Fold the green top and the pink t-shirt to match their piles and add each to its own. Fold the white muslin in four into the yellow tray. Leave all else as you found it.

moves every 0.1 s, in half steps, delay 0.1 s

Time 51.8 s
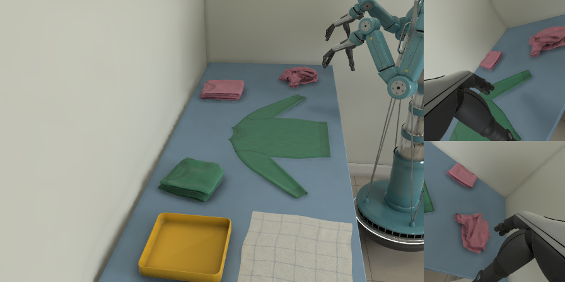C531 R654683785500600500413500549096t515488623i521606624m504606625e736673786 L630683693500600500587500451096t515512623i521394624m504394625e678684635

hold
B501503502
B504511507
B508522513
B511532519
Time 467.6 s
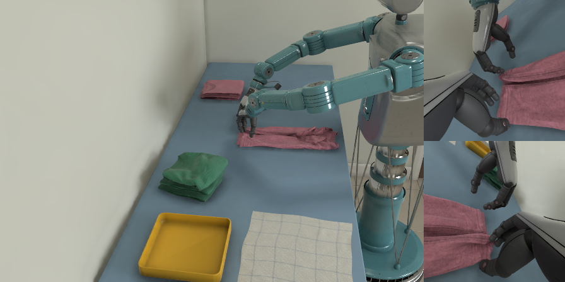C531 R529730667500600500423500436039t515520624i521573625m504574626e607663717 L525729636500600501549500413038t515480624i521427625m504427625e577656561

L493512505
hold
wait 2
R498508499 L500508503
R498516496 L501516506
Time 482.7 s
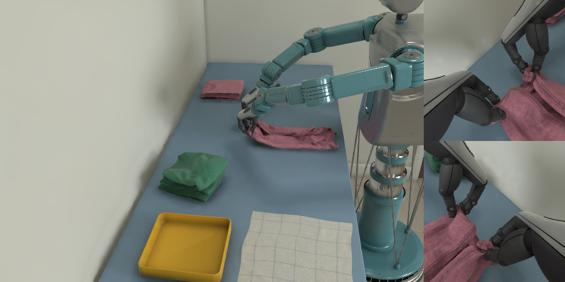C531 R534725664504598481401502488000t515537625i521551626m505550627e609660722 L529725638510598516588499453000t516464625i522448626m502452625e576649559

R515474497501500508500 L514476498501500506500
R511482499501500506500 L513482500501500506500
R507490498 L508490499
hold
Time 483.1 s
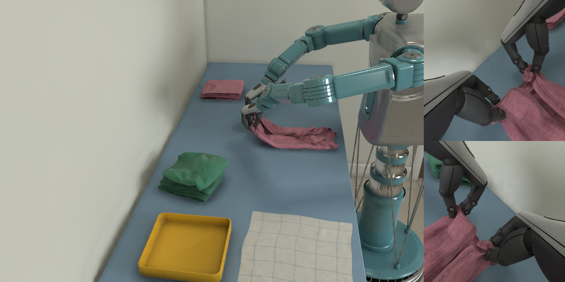C531 R536722663500598482401498488000t515537625i521551626m505550627e611660725 L531722638507598516588502453000t516464625i522448626m502452625e576647556

hold
hold
hold
R500500500502500501500
L500502500
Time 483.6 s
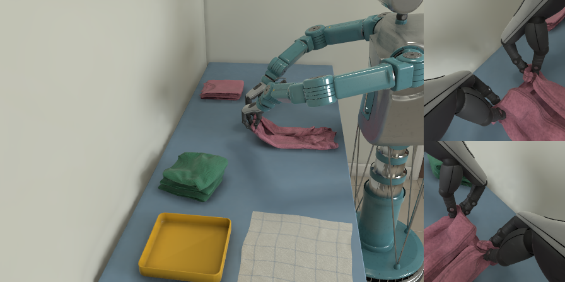C531 R536722663500598482401498488000t515537625i521551626m505550627e611659725 L531722638507598516588502453000t516464625i522448626m502452625e576647556

hold
hold
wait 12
R510496500501500506500 L510496498501500506500
R518490499503500513500e512498520 L521490496503500513500
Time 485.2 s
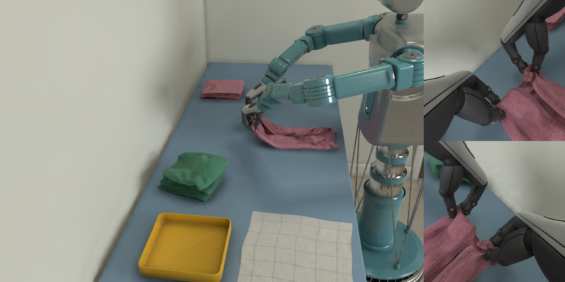C531 R536722663500598482401498488000t515537625i521551626m505550627e611660726 L531722638506598516588502453000t516464625i522448626m502452625e576648555

R531484497503500518500 L531484494504500521500
R537480496504500524500 L535480492504500524500
R538484495506500528500 L536482493506500528500
R538488495506500531500 L538488495506500531500i497524488e514528470
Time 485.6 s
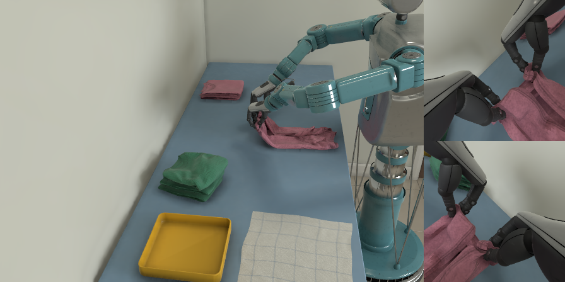C531 R542718663485598485402483487000t515537625i521551626m505550627e617662732 L537719636492598519587516453000t516463625i522448626m502452625e578652547

R535490495506500531500 L537490496505500532500
R532492495506500531500 L534492496506500531500
R527496496504500527500 L527496496504500527500
R521500496504500521500 L521498496504502521500
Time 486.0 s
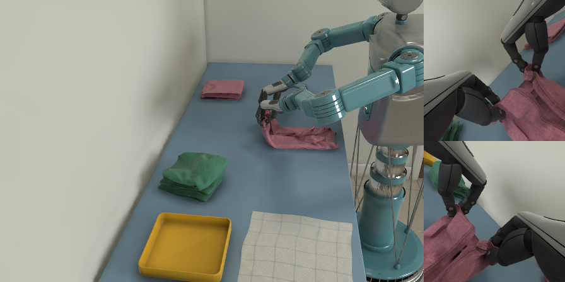C531 R548716662464593489408463486000t515538625i521551626m505550627e623669735 L544716635471593523581537455000t516463625i521447626m502453625e581659543

R511500499
L503500500502500504500
hold
hold
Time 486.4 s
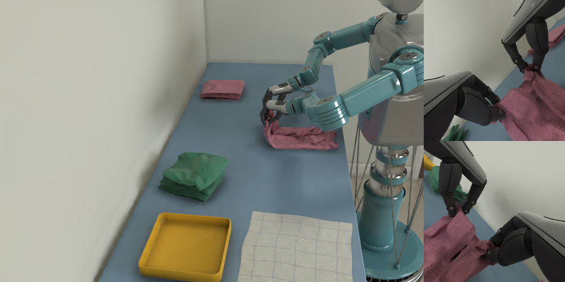C531 R550716661458590490411457486000t515538625i521551626m505550627e624671735 L545716635464590525578544455000t516463625i521447626m502452625e582661542

hold
B496500500
B486500500
R501498498500500503500 B472500500
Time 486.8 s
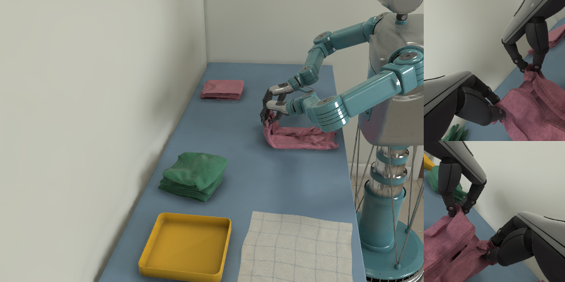C531 R552716661459591490411458486000t515538625i521551626m505550627e626671735 L547716635464590525578543455000t516463625i521447626m502452625e585661542

B459499500
B449499499
R503498500500500500500 B442499499
R502500501 B440499500
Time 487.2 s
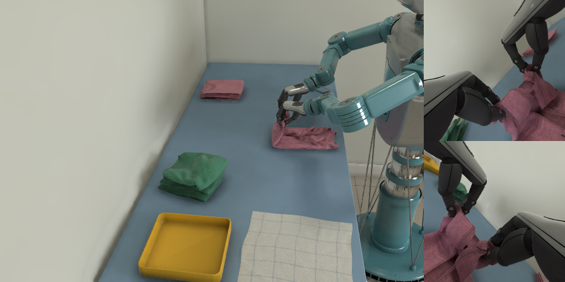C531 R573716658458590490411457486000t515538625i521551626m505550627e647671731 L568716632464590525578544455000t516463625i521447626m502452625e605661538

B443499500
B449499499
R497502500 B458499499
B471500500
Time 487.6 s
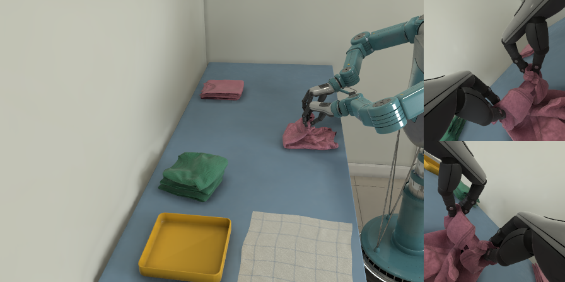C531 R596716654457590491411456486000t515538625i521551626m505550627e670671728 L591716628464590525578544455000t516463625i521447626m502452625e627661535

B485500500
hold
hold
hold
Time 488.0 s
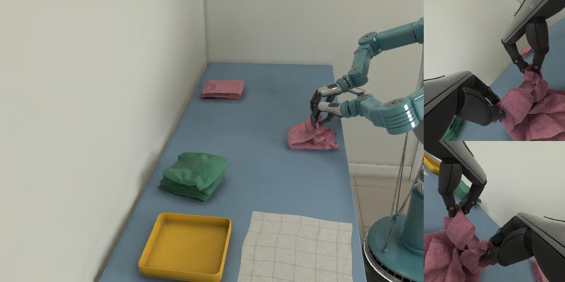C531 R599716653458590490411457486000t515538625i521551626m505550627e674671727 L594716627464590525578544455000t516463625i521447626m502452625e631661534

hold
hold
hold
hold
hold
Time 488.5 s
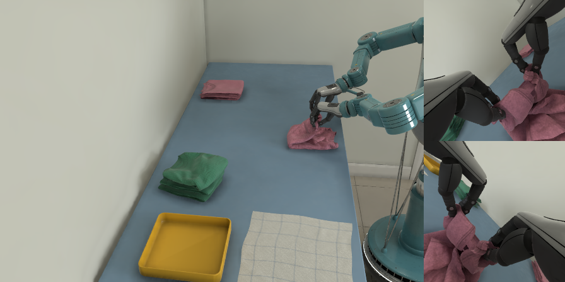C531 R599716653458590490411457486000t515538625i521551626m505550627e673671727 L594716627464590525578544455000t516463625i521447626m502452625e631661534

R503504500502500507500 L504504498501500506500
R506510499503500515500 L505508497502500514500
R511516499504500521500 L511514496504500521500
R514518498504500527500 L514518496506500528500
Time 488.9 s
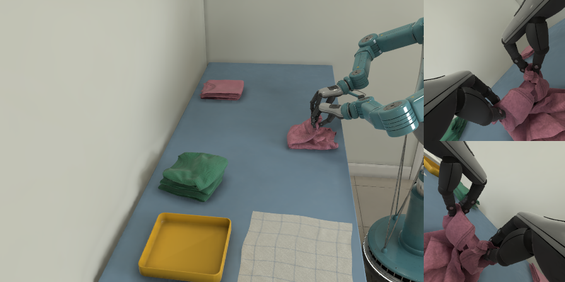C531 R600718653448585492416447485000t515538625i521551626m505550627e676675726 L595718627454585526572553455000t516463625i521447626m502452625e633665534

R517522498505500529500 L517522495506500531500
R520524498506500531500 L519524495506500531500i497525487e519544505
R520526498506500531500 L521526496506500531500e518542509
R521526496506500531500 L521526496506500531500e521542512
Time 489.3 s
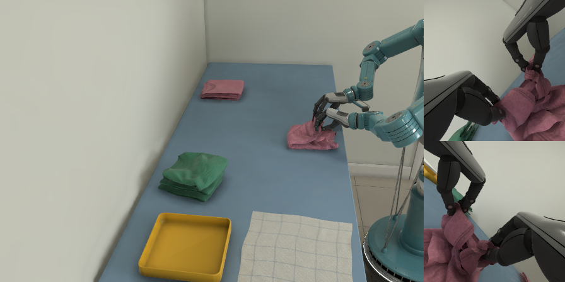C531 R603722653433574495428433483000t515538625i521551626m505550627e682684725 L598722626439573529561567458000t517463625i522447626m502452625e637674534

R524528496506500531500 L522528498506500531500
R524528496506500531500 L524528496505500529500
R520526498504500524500 L520524498504500524500
R515518497503500518500 L514518498503500518500
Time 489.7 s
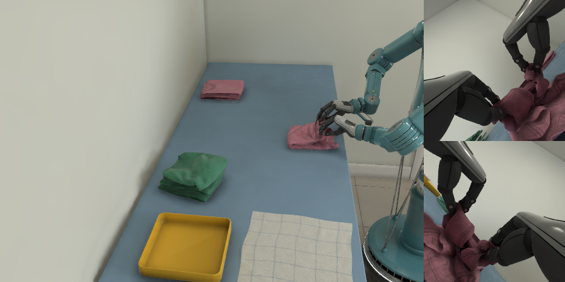C531 R608727652418558498444420480000t515538625i521551626m505550627e687691721 L602727625425557532544581461000t517462625i522447626m502453625e642682537

R508508499 L508510499
hold
R500500500 L500500500
hold
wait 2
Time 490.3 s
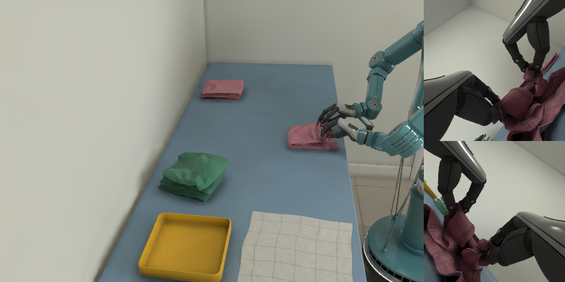C531 R608728652417556498446418479000t515538625i521551626m505550627e688692720 L603728625423555532543582461000t517462625i522447626m502453625e643684538

hold
R499500502 L498500499
hold
hold
hold
hold
hold
hold
L500498500
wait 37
R501502498501500506500e494498498 L500504500499500504500
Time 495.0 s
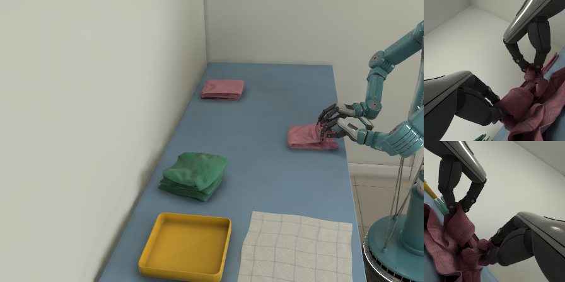C531 R608728652417555498446418479000t515538625i521551626m505550627e688692720 L603728625423555532542582461000t517462625i522447626m502453625e643684538

R503506500501498508500e497502495 L503508500501500508500
R503508500502500510500 L504510498502500510500
R504510501502500510500 L504510498502500510500
R506510499501500511500 L504508498502500510500
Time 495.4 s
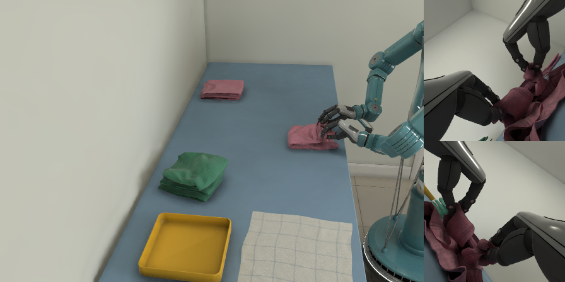C531 R609729652413550499452415478000t515538625i521551626m505550627e688693718 L603729625420550533537585462000t517462625i522447626m502453625e644686539

R506508499501500508500 L504506498502500510500
R503504500501500506500 L503504500
hold
L500500500
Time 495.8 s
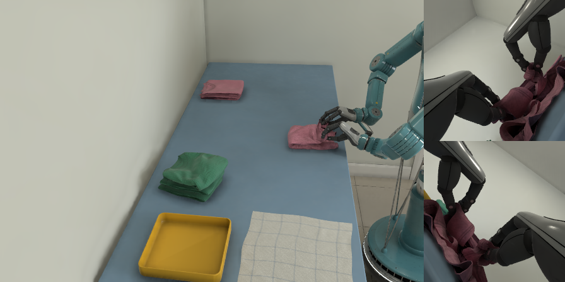C531 R609730652411546499456413477000t515538625i521551626m505550627e688694717 L604730625418546533534587463000t517462625i522447626m502453625e645688540

hold
R500500500
hold
R503500500t504533484i498481490m500489493 L501500498t502468485i497521490m503509495
R506498499t502514494i499496497m499502498 L504498498t500486494i499505496m502496499
R507498501t501493499i500514501m500514499 L507498498t499506499i499489499m501486500
R507498501t501486500i500516500m501514500 L508498499t498513500i499486500m500484500
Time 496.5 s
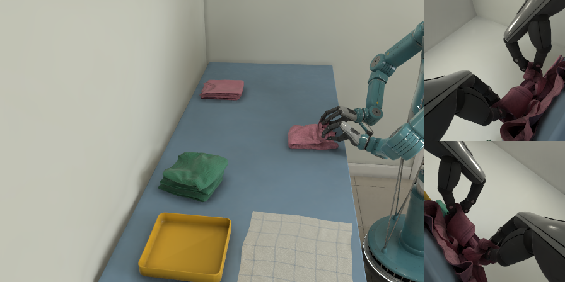C531 R610730652411546499456413477006t515537624i521558626m503558626e689694717 L605730625418546533534587463005t516463624i521442625m504443625e645688540

R508498499t501483500i500517499m502516499 L510498498t498516500i499485499m500483499
R508498499t500489500i500509499m501509499 L510498498t499511500i500491500m500490500
R508498499t500497500i500503500m500504499 L508498499t500504500i500497500
R507498498i500499500 L508498499t500500501e496498502
